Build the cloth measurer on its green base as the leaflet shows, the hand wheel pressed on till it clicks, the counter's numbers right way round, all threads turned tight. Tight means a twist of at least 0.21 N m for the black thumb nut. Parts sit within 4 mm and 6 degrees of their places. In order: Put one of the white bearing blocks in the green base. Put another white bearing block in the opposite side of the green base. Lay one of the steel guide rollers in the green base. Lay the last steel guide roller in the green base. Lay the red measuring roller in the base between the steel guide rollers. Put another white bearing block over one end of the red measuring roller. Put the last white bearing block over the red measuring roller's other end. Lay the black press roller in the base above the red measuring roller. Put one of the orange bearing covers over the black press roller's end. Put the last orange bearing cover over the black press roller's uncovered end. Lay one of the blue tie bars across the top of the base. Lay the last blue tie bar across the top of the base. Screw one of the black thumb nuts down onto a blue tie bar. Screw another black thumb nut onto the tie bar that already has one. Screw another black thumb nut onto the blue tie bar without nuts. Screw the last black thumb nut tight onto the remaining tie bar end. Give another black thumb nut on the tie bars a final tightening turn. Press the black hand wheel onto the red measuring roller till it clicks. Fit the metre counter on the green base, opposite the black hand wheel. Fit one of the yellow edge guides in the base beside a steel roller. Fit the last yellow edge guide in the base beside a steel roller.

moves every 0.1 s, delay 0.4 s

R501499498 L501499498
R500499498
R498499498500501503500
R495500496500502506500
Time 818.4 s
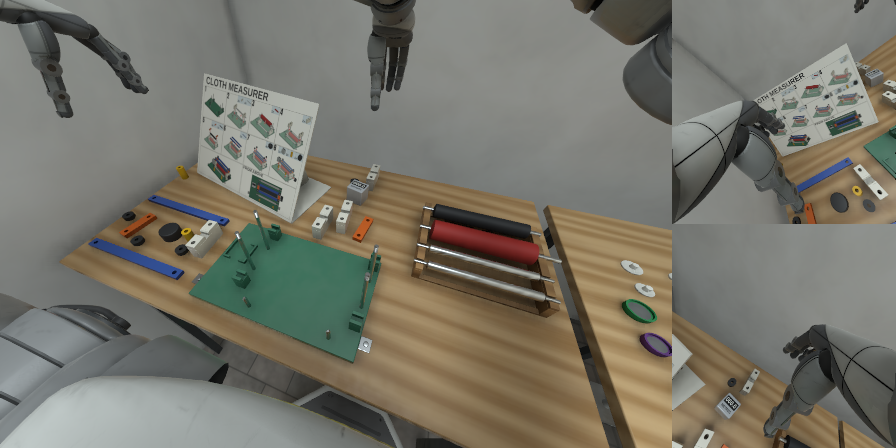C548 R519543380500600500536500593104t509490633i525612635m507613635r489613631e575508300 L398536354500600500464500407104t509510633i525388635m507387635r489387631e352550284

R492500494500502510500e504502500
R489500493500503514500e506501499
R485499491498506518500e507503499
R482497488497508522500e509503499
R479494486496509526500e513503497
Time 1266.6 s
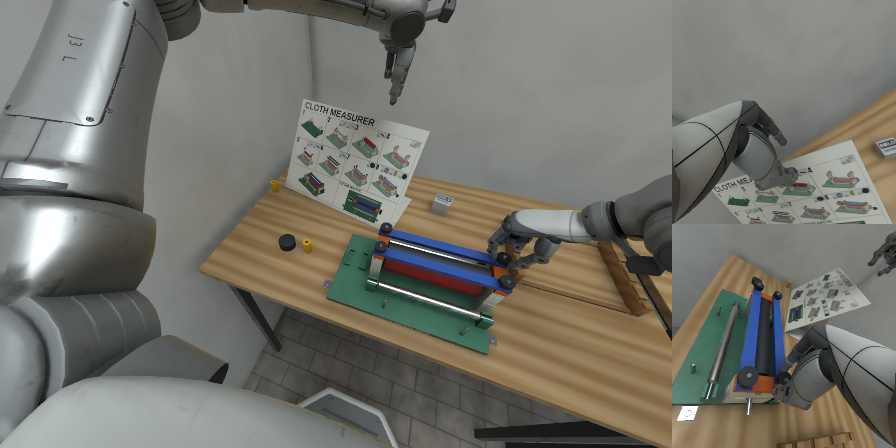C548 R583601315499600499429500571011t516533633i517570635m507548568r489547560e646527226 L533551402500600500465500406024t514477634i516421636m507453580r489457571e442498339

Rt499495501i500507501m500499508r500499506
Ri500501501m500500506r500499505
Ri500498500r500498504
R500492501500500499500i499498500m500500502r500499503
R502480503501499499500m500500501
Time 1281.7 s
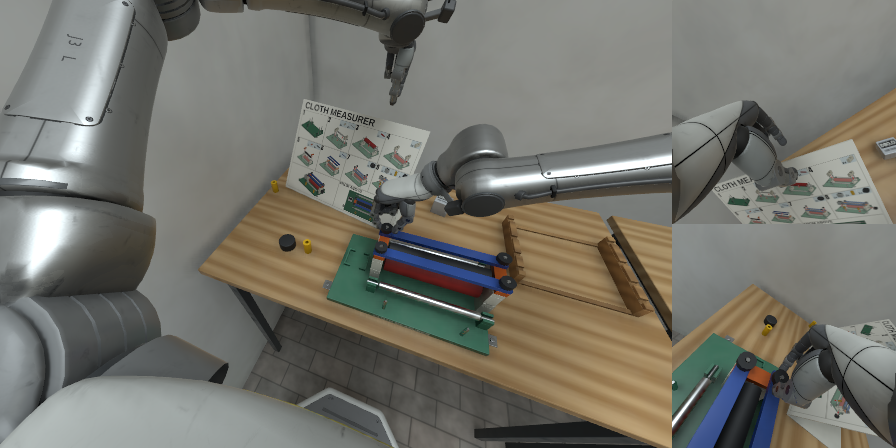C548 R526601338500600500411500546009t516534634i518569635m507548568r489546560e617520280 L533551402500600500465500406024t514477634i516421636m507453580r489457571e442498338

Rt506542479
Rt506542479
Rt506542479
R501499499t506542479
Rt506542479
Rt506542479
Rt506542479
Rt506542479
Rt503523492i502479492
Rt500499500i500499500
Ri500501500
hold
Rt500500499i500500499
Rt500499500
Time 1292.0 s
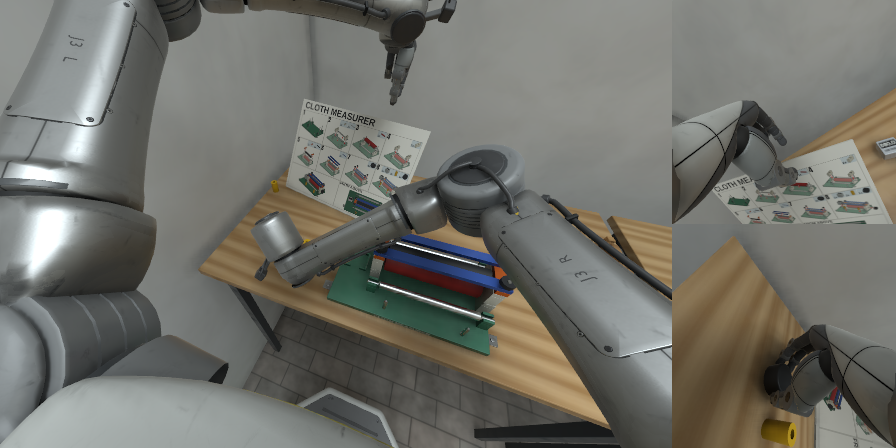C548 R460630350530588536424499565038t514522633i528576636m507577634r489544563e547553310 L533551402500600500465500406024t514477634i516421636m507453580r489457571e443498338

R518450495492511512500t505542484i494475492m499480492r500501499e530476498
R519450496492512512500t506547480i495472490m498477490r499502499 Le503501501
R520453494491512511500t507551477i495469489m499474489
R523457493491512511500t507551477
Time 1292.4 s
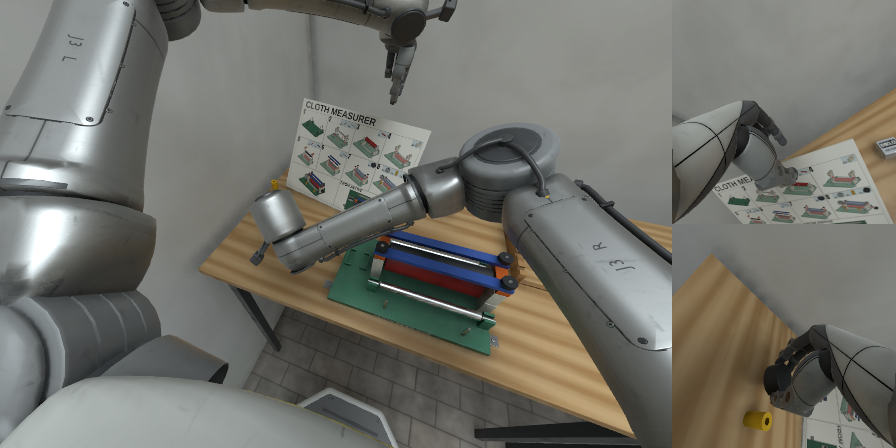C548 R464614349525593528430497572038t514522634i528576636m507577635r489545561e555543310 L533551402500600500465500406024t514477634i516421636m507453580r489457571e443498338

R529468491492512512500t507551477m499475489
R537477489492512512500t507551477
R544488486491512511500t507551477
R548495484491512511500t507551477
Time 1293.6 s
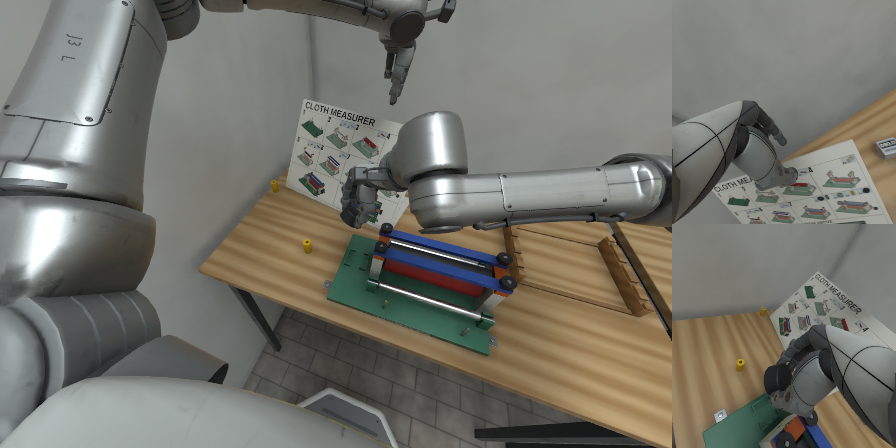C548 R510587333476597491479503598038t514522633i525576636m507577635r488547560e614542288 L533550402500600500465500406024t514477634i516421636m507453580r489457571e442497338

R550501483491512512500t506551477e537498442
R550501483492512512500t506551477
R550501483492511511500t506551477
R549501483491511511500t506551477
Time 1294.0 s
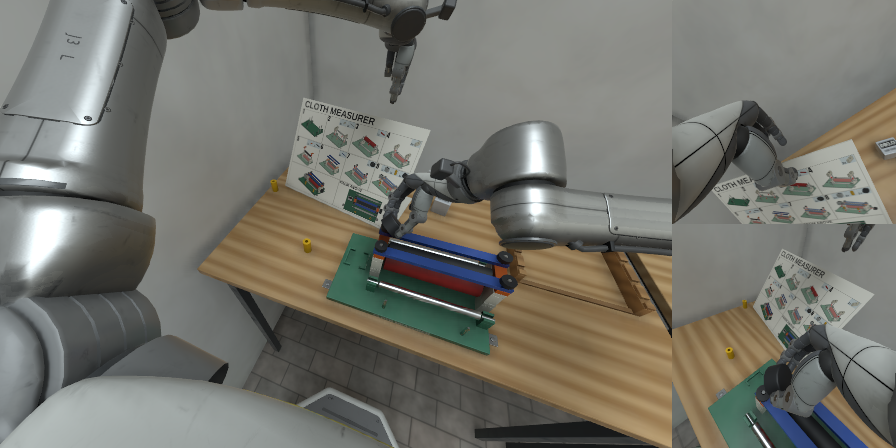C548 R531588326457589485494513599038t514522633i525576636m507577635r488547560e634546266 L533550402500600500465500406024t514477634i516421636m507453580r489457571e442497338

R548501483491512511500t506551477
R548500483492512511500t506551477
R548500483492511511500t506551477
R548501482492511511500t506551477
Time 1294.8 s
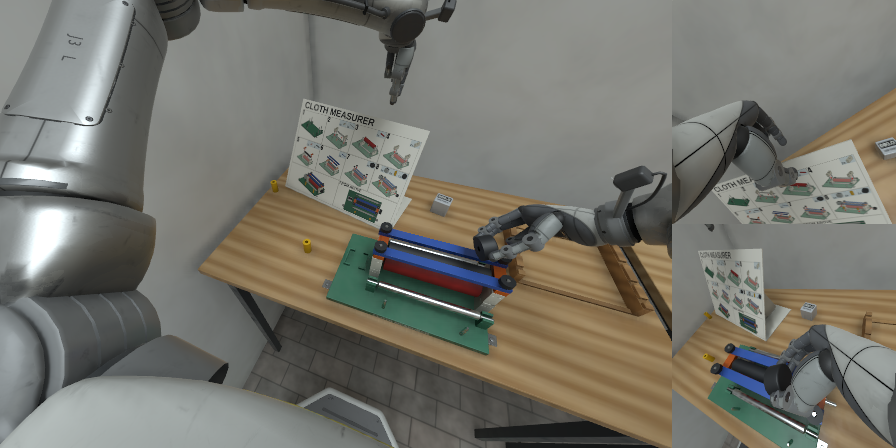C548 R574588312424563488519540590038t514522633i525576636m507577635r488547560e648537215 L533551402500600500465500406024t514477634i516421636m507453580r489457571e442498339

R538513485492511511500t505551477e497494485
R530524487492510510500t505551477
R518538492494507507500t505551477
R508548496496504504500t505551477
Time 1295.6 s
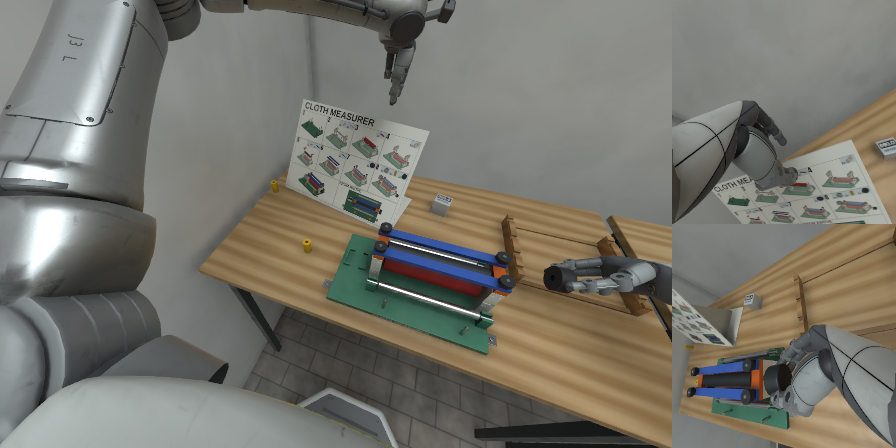C548 R604605302407536503527564572038t514522633i525576636m507577635r488547560e647536199 L533551402500600500465500406024t514477634i516421636m507453580r489457571e442498339

R499512499t505551477
R498503499t504548479i497471489m499476489
Rt502541485i498475492m499479492
Rt501537488i497477493m499482493
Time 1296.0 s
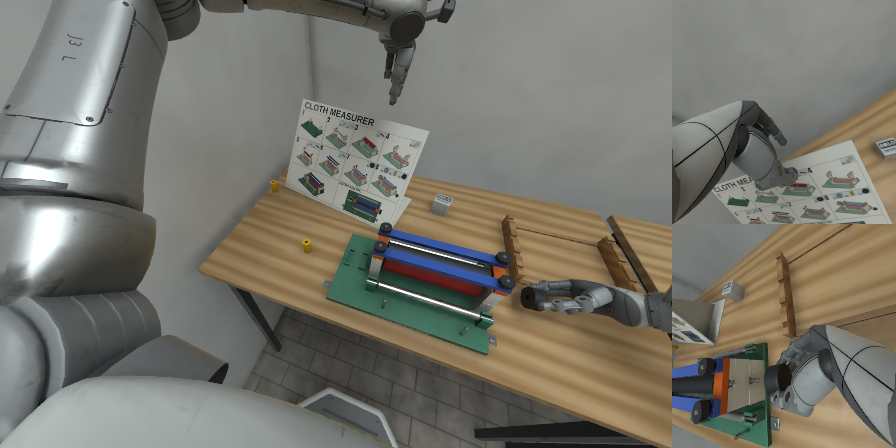C548 R604622302407535503527565572038t514522633i525576636m507577635r488547560e648545203 L533551402500600500465500406024t514477634i516421636m507453580r489457571e442498339

Rt501537488
Rt501537488
Rt501538487m500482493
R498498500t501538487
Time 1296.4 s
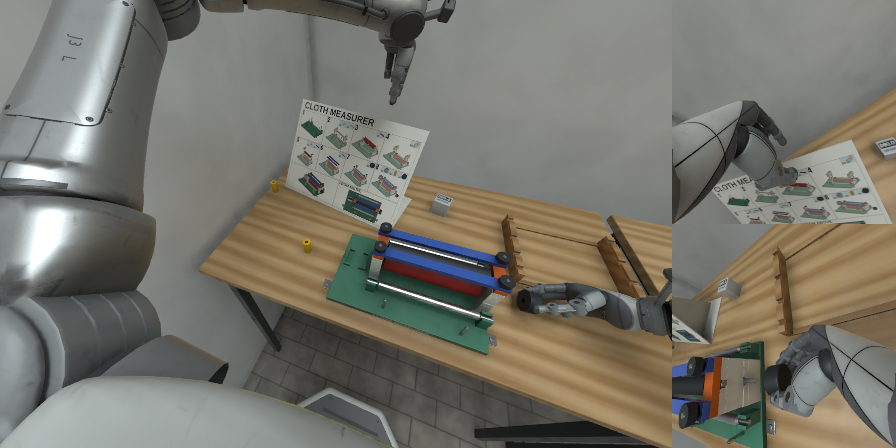C548 R604623302407536503527565571038t514522634i527576636m506577635r488547560e649546203 L533551402500600500465500406024t514477634i516421636m507453580r489457571e442498339

Rt501538488
Rt501538488
Rt501538488
Rt501538487
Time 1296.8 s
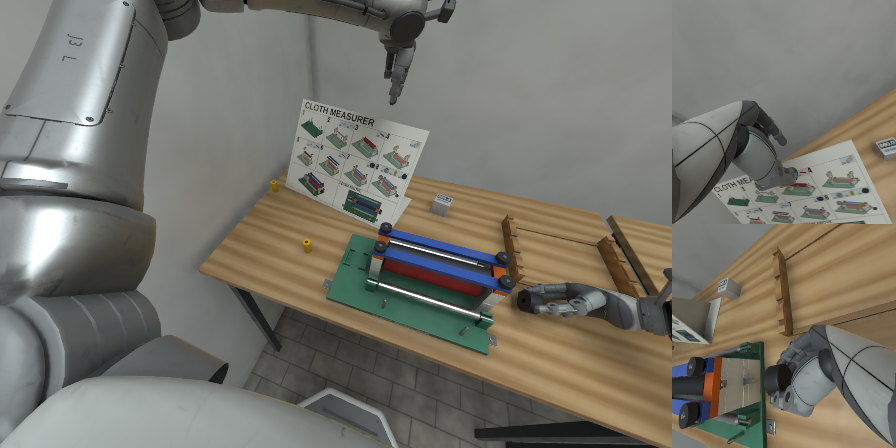C548 R604623302407536503527565571038t514522634i525576636m506577635r488547560e649546203 L533551402500600500465500406024t514477634i516421636m507453580r489457571e442498339

R498499500t501538487
R496499500500502499500t501538487
R494499501t501538488
R493499501500502500500t501538488
R493500501500503500500t501538488
R494499501501503500500t501538487
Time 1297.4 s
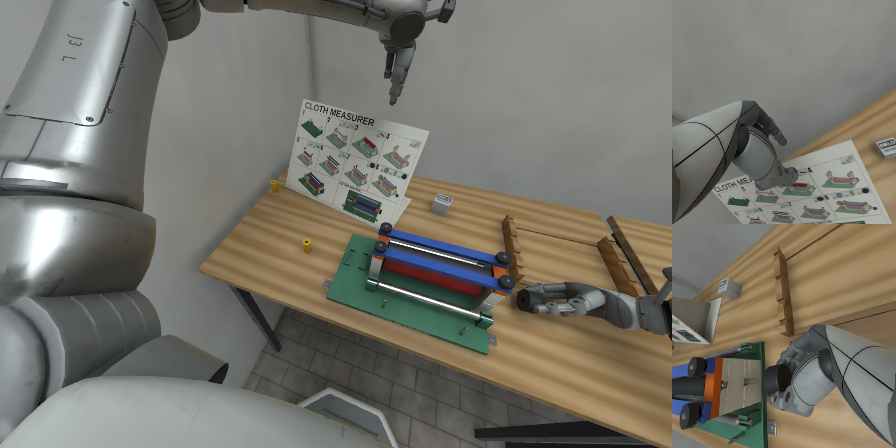C548 R603623302407536504528564571038t514522634i525576636m506577635r488547560e649545203 L533551402500600500465500406024t514477634i516421636m507453580r489457571e442498339

R493498501501502500500t501538487
R493499501t500538487
R493499501t500538488
R493499501t500538488
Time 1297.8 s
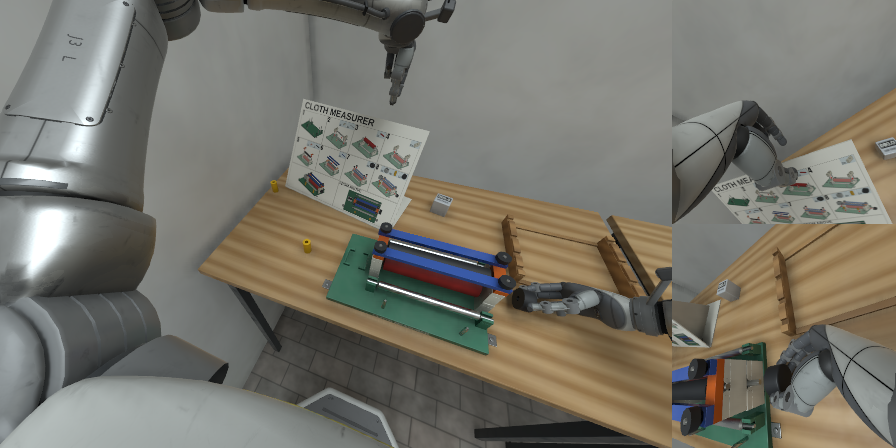C548 R601623303407536508531564570038t514522634i525576636m506577635r488547560e649545203 L533551402500600500465500406024t514477634i516421636m507453580r489457571e442498339

R493498501t500538487
R493498502t500538487
R494499502t500538488
R494499501t500538488
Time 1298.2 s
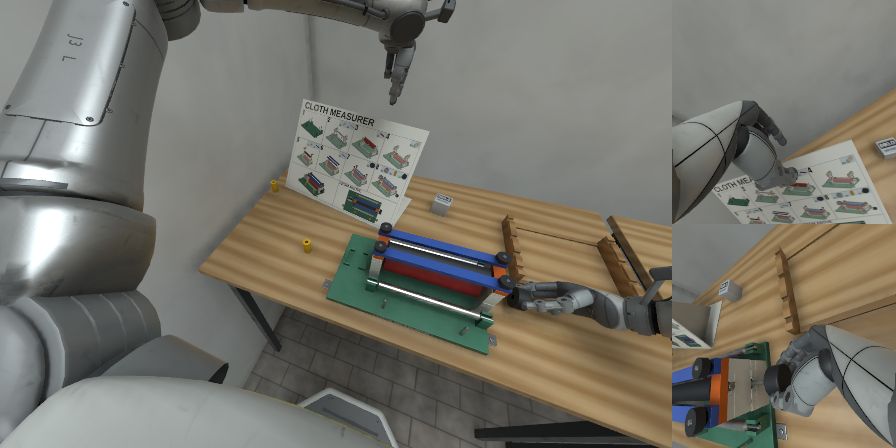C548 R598623304407536509532564570038t514522634i525576636m506577635r488547560e649545204 L533551402500600500465500406024t514477634i516421636m507453580r489457571e442498339

R493499501t500538488e500500506
R493499501t500538487e501499507
R494499501t500538487
R494499501t500538487
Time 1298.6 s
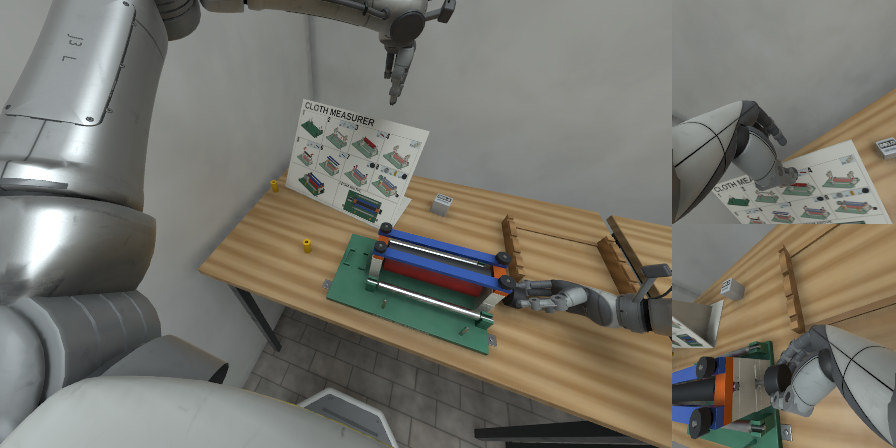C548 R596623305407536509532564570038t514522634i525576636m506577635r488547560e649545205 L533551402500600500465500406024t514477634i516421636m507453580r489457571e442498339

R493500502t500539487m500481493
R493499502t500538488m500482493
R493499501t500538487i498478493
R493499501t499538487
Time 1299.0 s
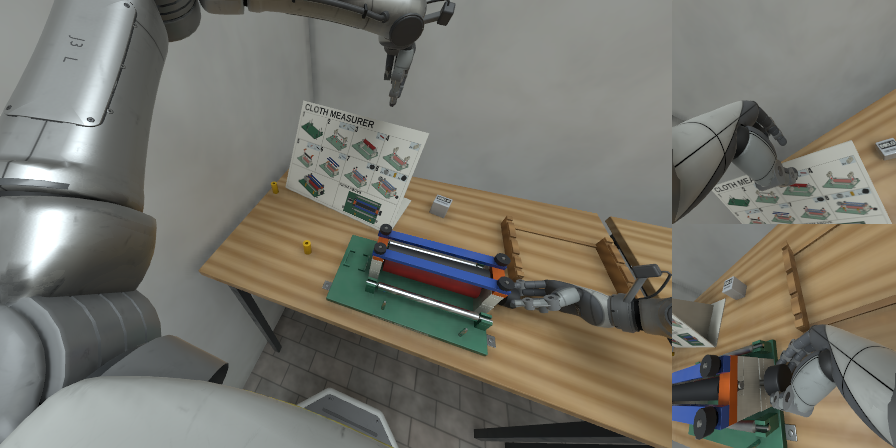C548 R594624305407536509532564570038t514522634i525576636m506577635r488547560e649546207 L533552402500600500465500406024t514477634i516421636m507453580r489457571e442498339

R493498501t499538487
R495499501t499538487
Rt500538488
Rt500541486i496477493m499481492
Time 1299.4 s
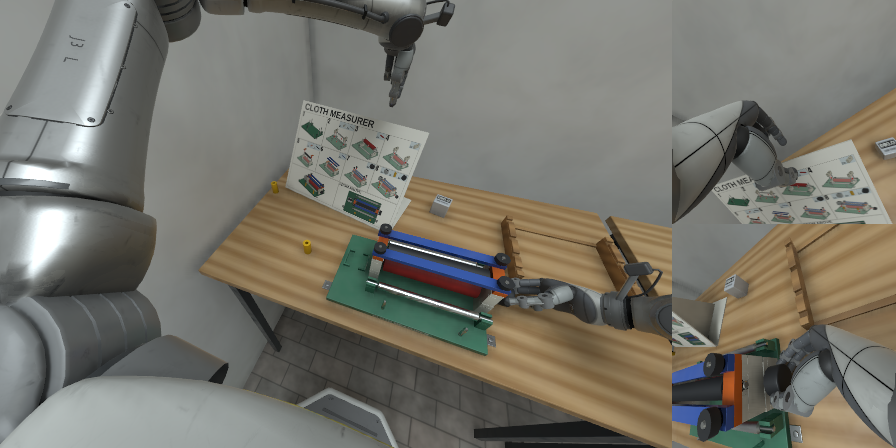C548 R591624306407536509531564570038t514522634i527575636m507576635r488547560e649546208 L533552402500600500465500406024t514477634i516421636m507453580r489457571e442498339

Rt501545483i496475492m499479491
Rt503550479i495472490m499476490
R497498500t503552477i495471489m498475489
R495498501t503552477
R493499502499500501500t503552477
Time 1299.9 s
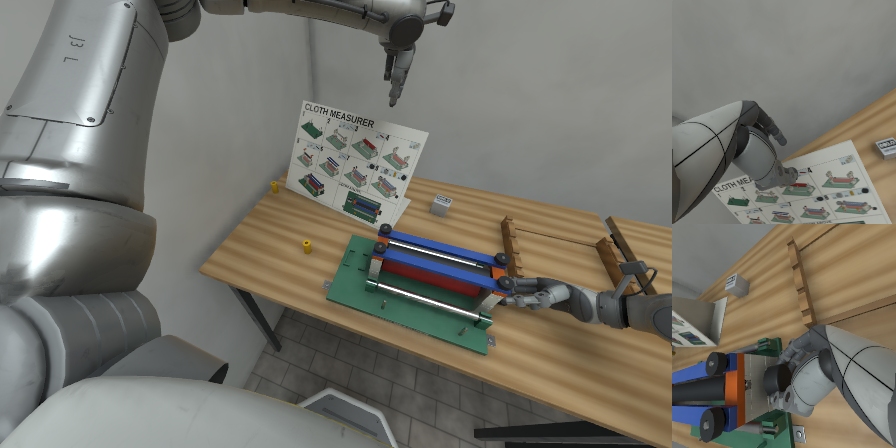C548 R590624307407536509532564570038t514522634i527575636m507576634r488547560e649546208 L533552402500600500465500406024t514477634i516421636m507453580r489457571e442498339

R490499502t503552477
R488499503500500500500t503552477
R485498504t503552477
R485499503t507553476m500477490
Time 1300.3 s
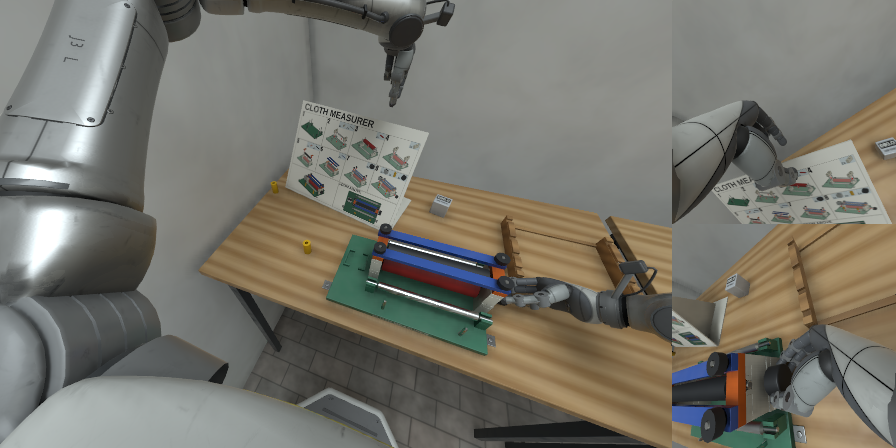C548 R590624307407536509532564570038t514522634i525575636m506576634r488547560e649546209 L533552402500600500465500406024t514477634i516421636m507453580r489457571e442498339

R486499503t507552476
R488499502t507552476
R492499501t507552476
R496499500t507552476
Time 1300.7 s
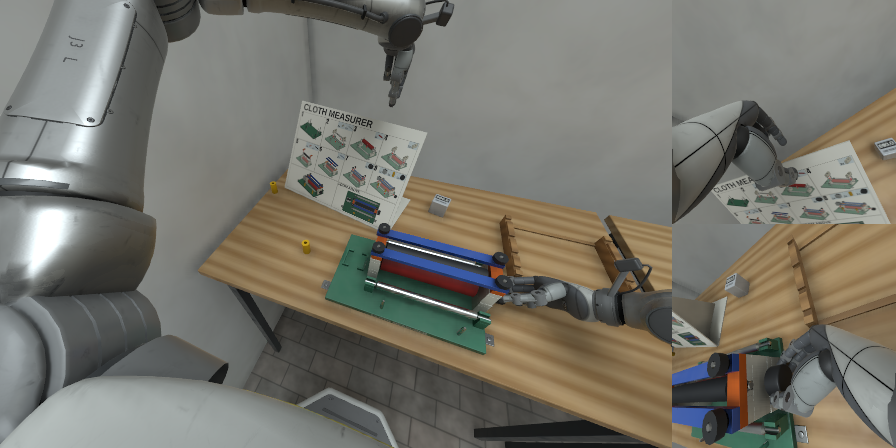C547 R588624308407536509532564569037t514522634i525575635m505575634r488547560e648546210 L532552402500600500465500406024t514477634i516421636m507453580r489457571e440498340

R500499498t507552476
R502499498t507552476
Rt507552476
Rt507552476
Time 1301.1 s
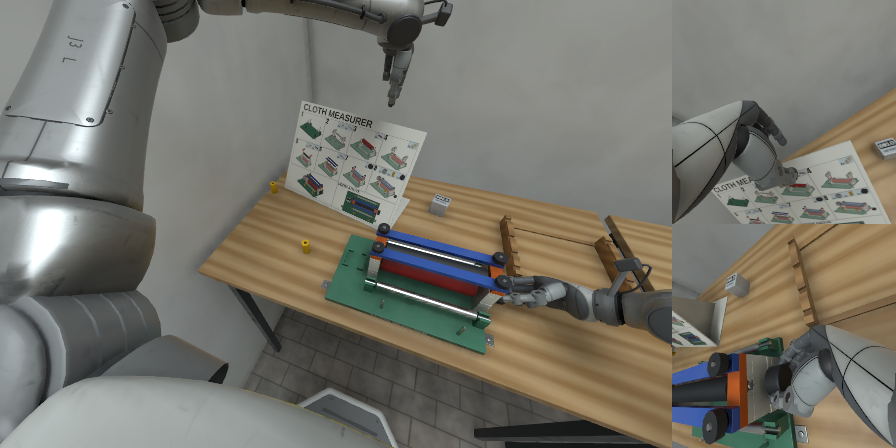C547 R589624307407536509532565570037t514522633i525575635m505575634r488547560e648546210 L532552402500600500465500406024t514477634i516421636m507453580r489457571e440498339

Rt507552476
Rt507552476
Rt507552476
Rt507552476
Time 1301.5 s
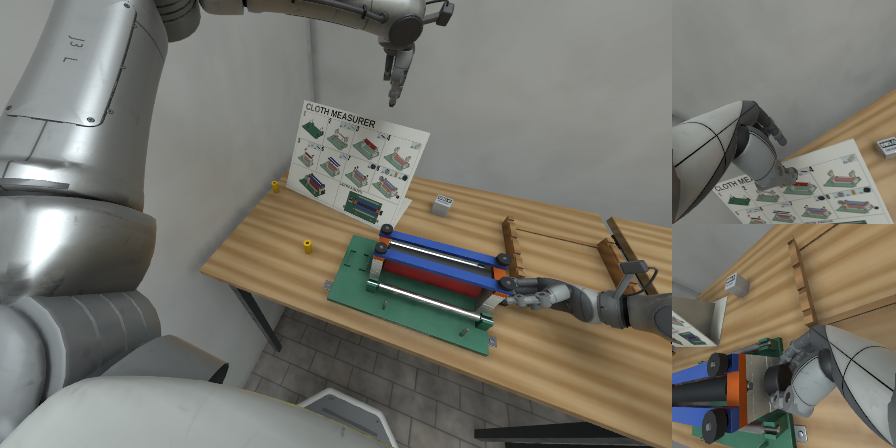C548 R591624307407536509532565569038t514522634i525575635m505576634r488547560e649546208 L533552402500600500465500406024t514477634i516421636m507453580r489457571e442498339

Rt504539487i498479494m500483494
Rt501512498i499494499m500495499
Rt500499500i499500500m500501500
Ri500501500
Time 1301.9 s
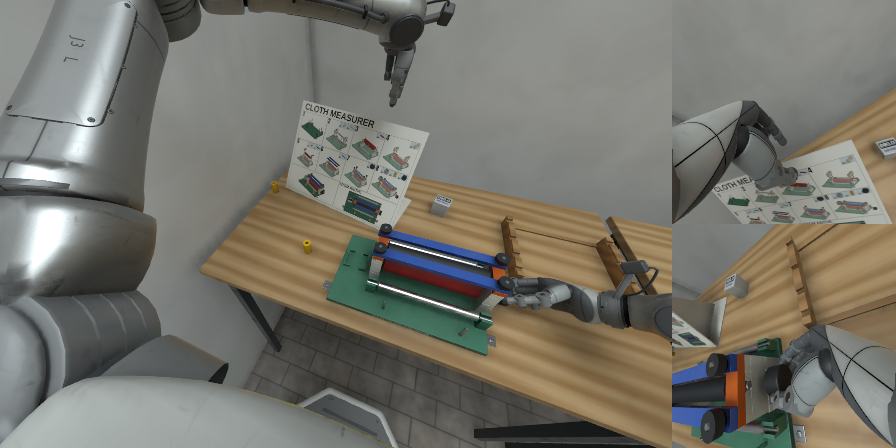C548 R591624307407536509532565569038t514521634i525576636m506576634r488547560e649546208 L533552402500600500465500406024t514477634i516421636m507453580r489457571e442498339

hold
Rt500500499i500500499m500500499
Rt500498500i500503500m500503500
Rt499495500i500507500m500508501r500498504
Rt499493500i500510500m501512501r501497507
Rt499493500i500510499m501512500r501497507
Rt499496500i500506500m501506500r500499506
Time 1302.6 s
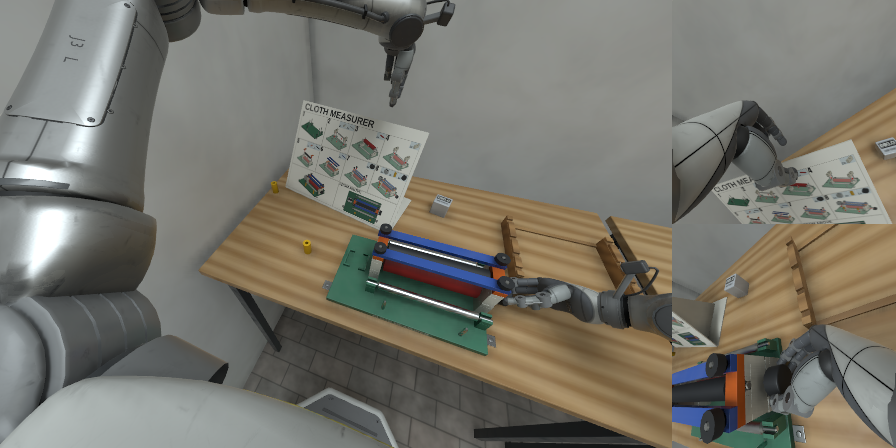C548 R591624307407536509532565570043t513518633i525578635m506578634r488547560e649546208 L533552402500600500465500406024t514477634i516421636m507453580r489457571e442498339

Rr500499504
R501498499t500501500i500499500m500498500r500500503
R512492499i500499500
R520482501500500498500r500500501
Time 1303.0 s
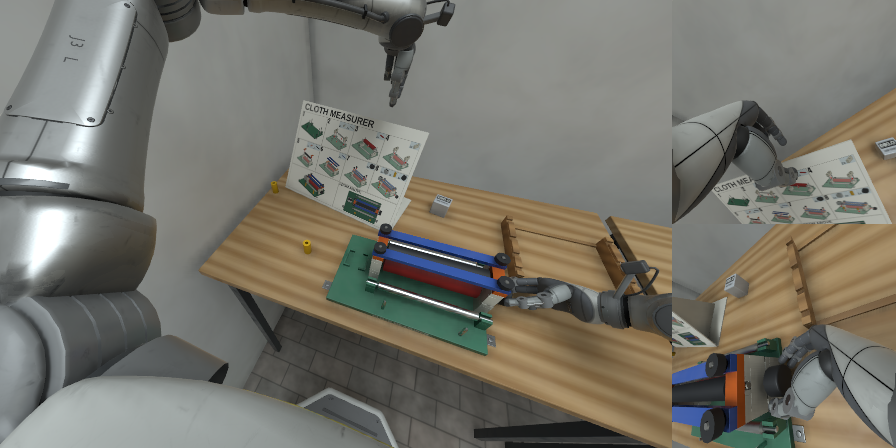C548 R591624307407536509532565570063t512511633i525589635m506591635r489544567e649546208 L533552402500600500465500406024t514477634i516421636m507453580r489457571e442498339

R516467506501499492500
R507456513501497486500
R498455520500496483500
R492462527500497483500
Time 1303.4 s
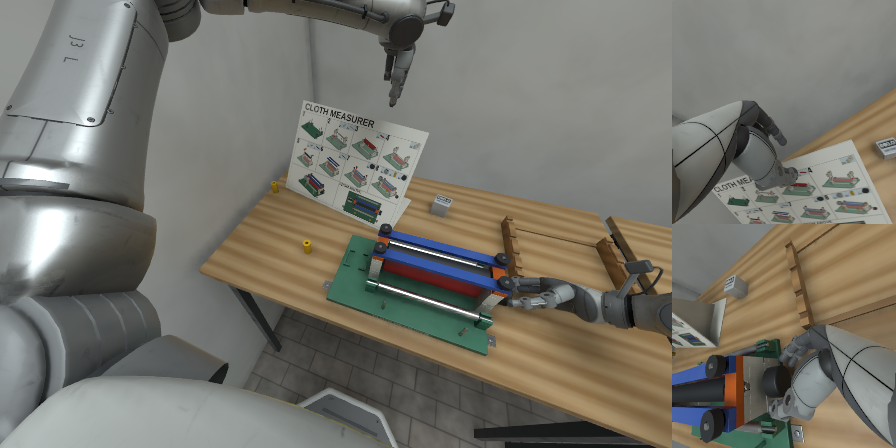C548 R595622306407536509532565569062t512511634i525590635m507590635r489544571e649544206 L533552402500600500465500406024t514477634i516421636m507453580r489457571e442498339

R489473535501497483500
R489482542501496482500
R488490547501496483500e497508555
R485495550502497483500e492507561
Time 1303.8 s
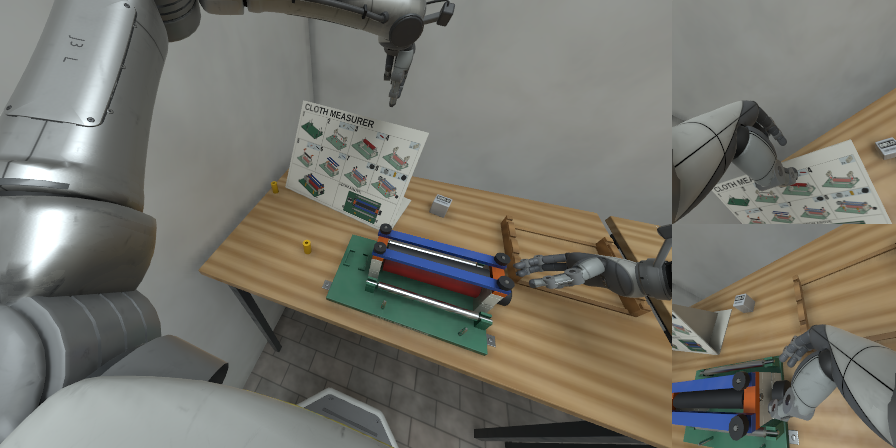C548 R598605313416555506542557571062t512511634i525590635m507590635r489543571e648537210 L533552402500600500465500406024t514477634i516421636m507453580r489457571e442498339

R484497550502497482500e488508562
R485497550501497482500
R485499550501497482500
R485499551501497482500
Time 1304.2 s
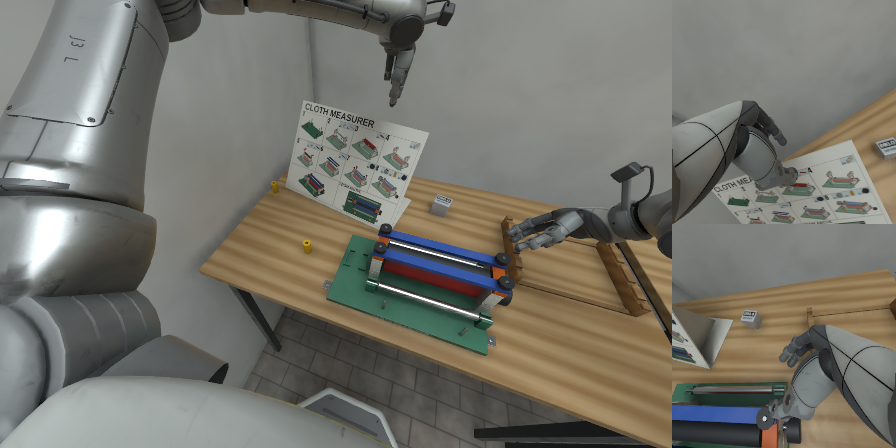C548 R594599332433574502551544574062t512511634i525590635m507590635r489543571e647538231 L533551402500600500465500406024t514477634i516421636m507453580r489457571e442498339

R485499550501496482500
R485500550501496482500
R485502549502497482500e461500554
R486506546502497482500e460501548
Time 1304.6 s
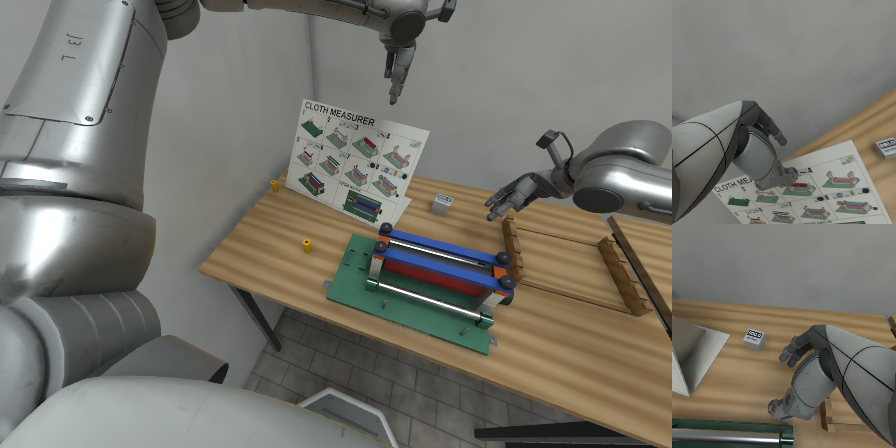C548 R590598354455589500557528577062t512511634i525590635m507590635r489543571e638540257 L533551402500600500465500406024t514477634i516421636m507453580r489457571e442498338

R488516537501496482500
R490526526501497484500
R494528514501498490500
R498524503501499495500
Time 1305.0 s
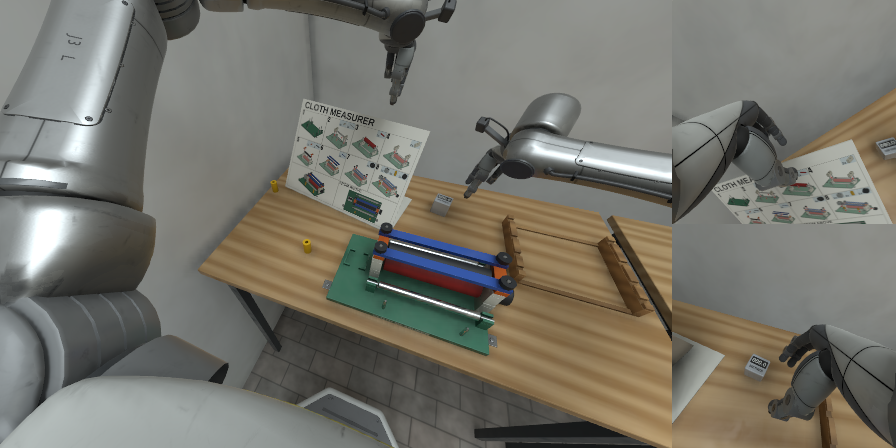C548 R585599376480598499558512580062t512512634i525590635m507590635r489543571e623540279 L533551402500600500465500406024t514477634i516421636m507453580r489457571e442498338

R500515498
hold
hold
R500500499
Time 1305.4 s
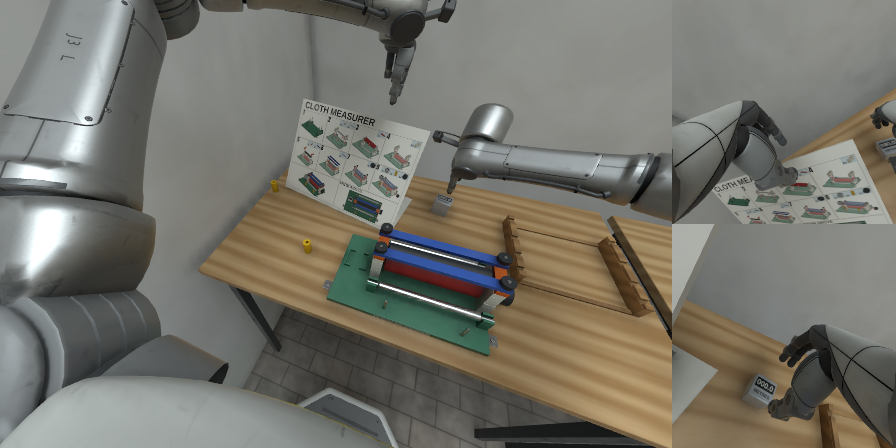C548 R583608387499600499556501583062t512512634i525590635m507590635r489543571e614545288 L533551402500600500465500406024t514477634i516421636m507453580r489457571e442498338

R500502499
R499511499
R498520499
R498524499e495513503
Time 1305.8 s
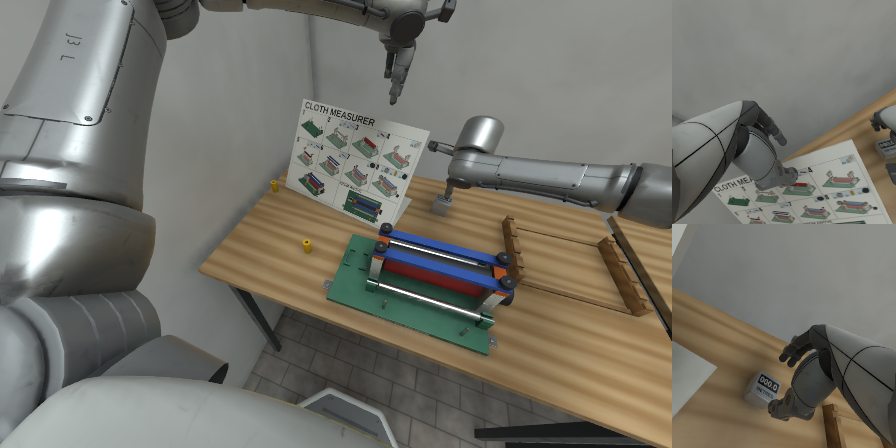C548 R583611387500600500556500583062t512512634i525590635m507590635r489543571e614546288 L533551402500600500465500406024t514477634i516421636m507453580r489457571e442498338

R499522499500499500500
R500518498
R500514498
R500507499
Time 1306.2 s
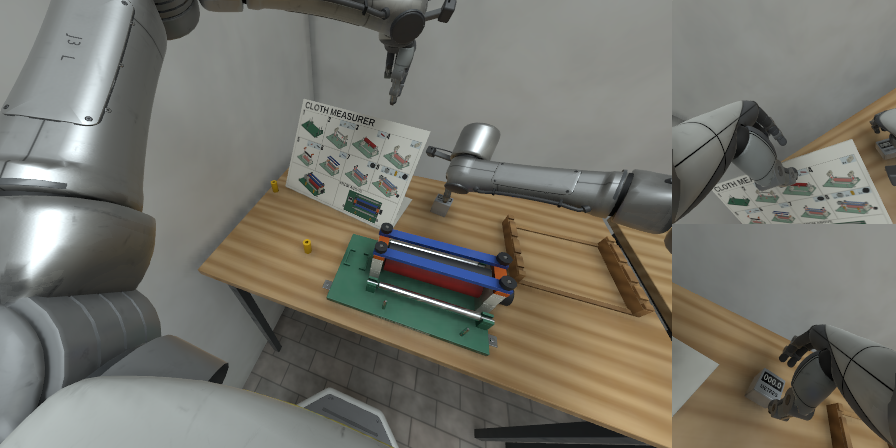C548 R582617387500600500556500583062t512512634i525590635m507590635r489543571e613550289 L533551402500600500465500406024t514477634i516421636m507453580r489457571e442498338

hold
hold
Rt500503500i500498500m500498500
Rt501505500i500495500m500495500
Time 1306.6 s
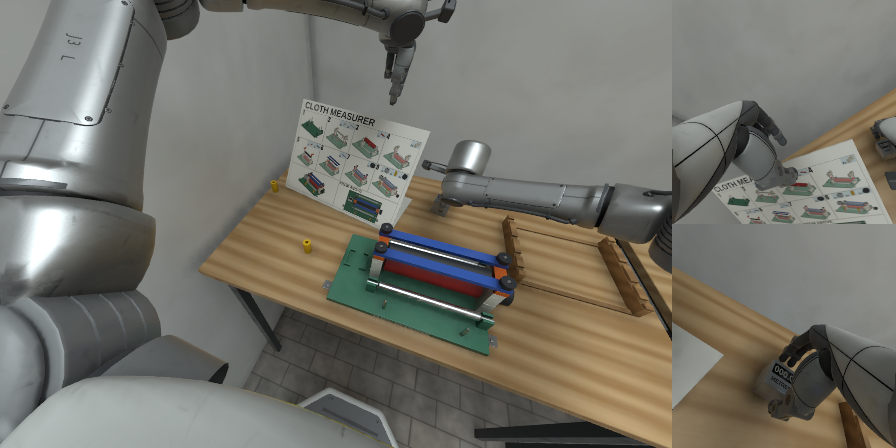C548 R582625387500600500556500583062t512512634i525590635m507590635r489543571e613554289 L533551402500600500465500406024t514477634i516421636m507453580r489457571e442498338

Rt501505500
Rt501504500i500495500m500495500
Rt501504500i500495500m500495500
Ri500495500m500495500
Rt501503501i500495500m500495500
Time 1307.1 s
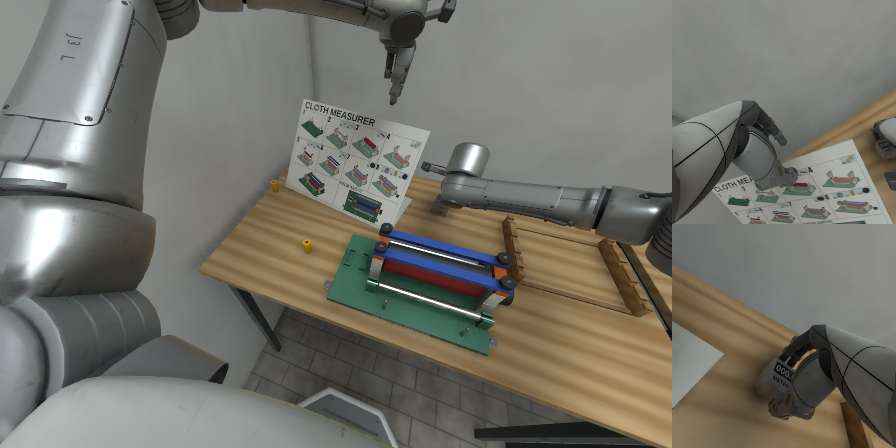C548 R582625387500600500556500583055t513515634i525586635m506587635r489543571e613554289 L533551402500600500465500406024t514477634i516421636m507453580r489457571e442498338

Rt500503501i500495500m500496500
Rt501504500i500495500m500496500
Rt500499500i500499500m500495500
Rt501509498i500496499m500497499
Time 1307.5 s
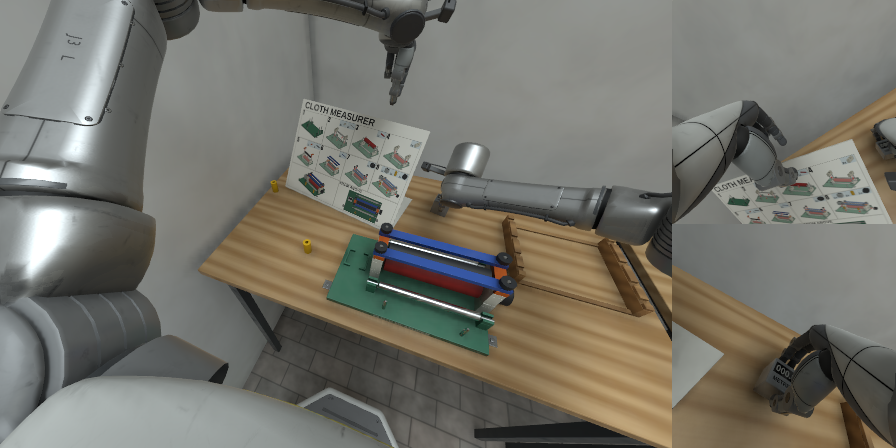C548 R582625387500600500556500583045t513519634i525580636m506581635r489543571e613554289 L533551402500600500465500406024t514477634i516421636m507453580r489457571e442498338

Rt502524495i499489498m500491497r500500497
Rt504537488i498483495m500486494
Rt504537488i498482495m500484494r500500497
Rt504537488i498480495m499482494r500500497
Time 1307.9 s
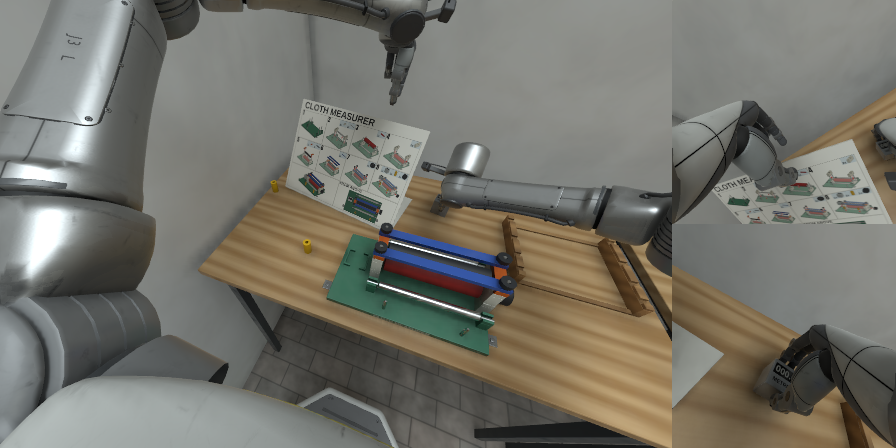C548 R582625387500600500556500583041t513519634i526577636m506577635r489543571e613554289 L533551402500600500465500406024t514477634i516421636m507453580r489457571e442498338

Rt504537488r500500497
Rt504537488r500500497
Rt504537487r500501497
Rt504537487r500501497
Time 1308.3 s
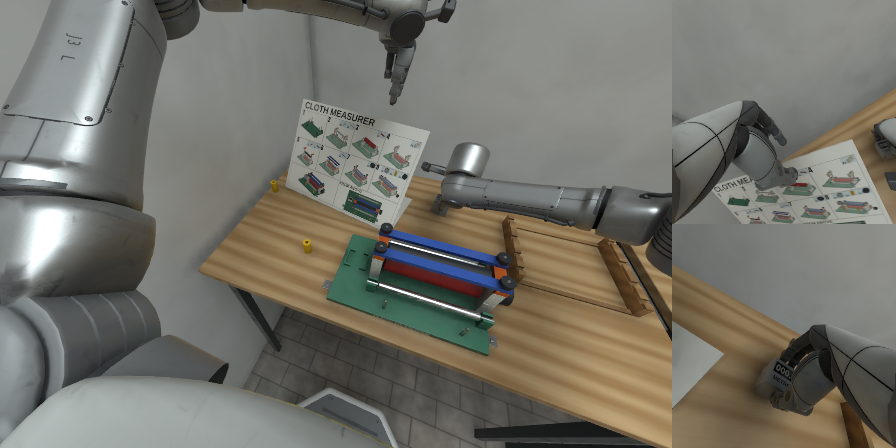C548 R582625387500600500556500583038t514523634i526576635m507577635r489543567e613554289 L533551402500600500465500406024t514477634i516421636m507453580r489457571e442498338

Rt504537487r500501497
Rt504537488r500501498
Rt504537488i497481494
R500499498t504537488r500502499
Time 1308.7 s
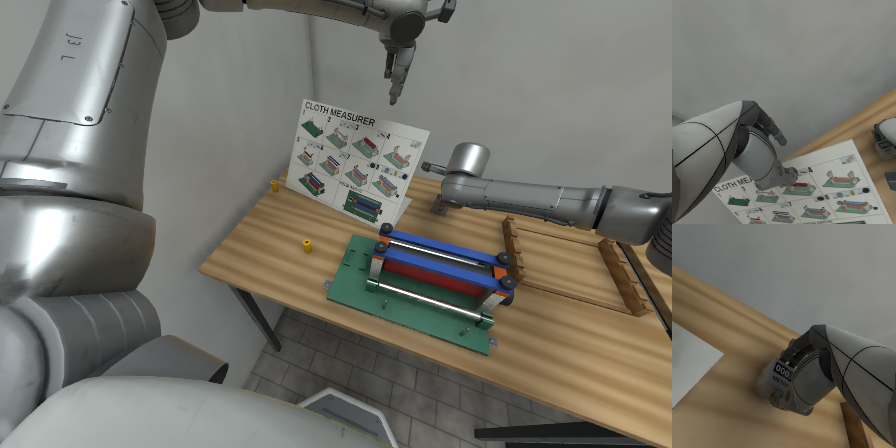C548 R582625387500600500556500583038t514522634i526576636m507576635r489544563e613554289 L533551402500600500465500406024t514477634i516421636m507453580r489457571e442498338

Rt504537487
Rt504537487
R500499499t504537487
Rt504537487
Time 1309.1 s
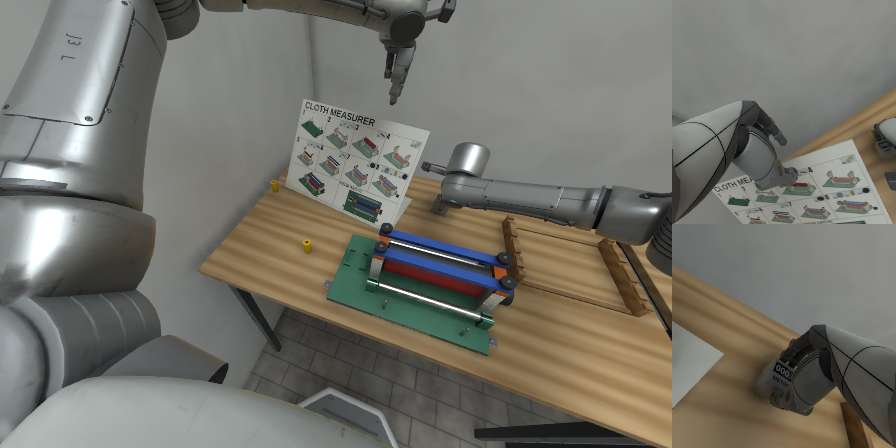C548 R582625386500600500555500583038t514522634i525576636m506576635r489546561e613554289 L533551402500600500465500406024t514477634i516421636m507453580r489457571e442498338

R499490499t503537488
R498475498t503537488
R495462495500499500500t503537488
R490453491500498500500t503537488e502473498 Le504503502
R486450489500497500500t503537488m500482493e501469498
R485450489500497500500t503537488e500471498
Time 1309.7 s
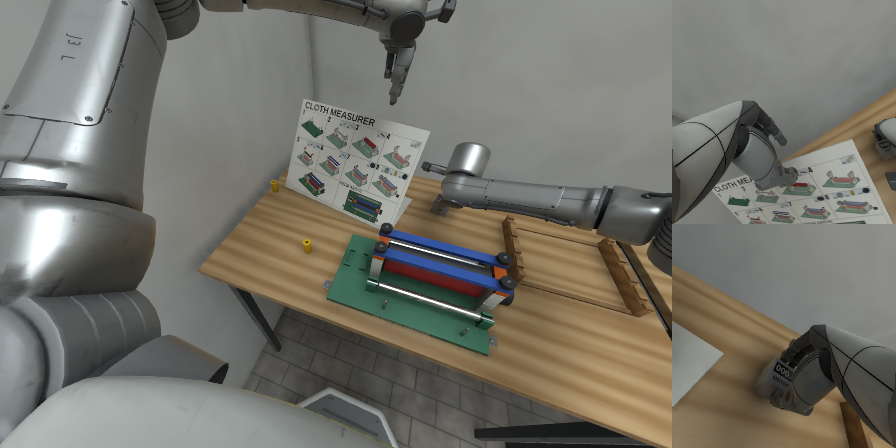C548 R582622386500600500556500583038t514523634i525576636m506577635r489547560e614552288 L533551402500600500465500406024t514477634i516421636m507453580r489457571e442498338

R483452487499497500500t503537488e499474498
R479455485499497500500t503537487e498476498
R472463480500497500500t503537487e496478499
R465471475500497500500t503537488
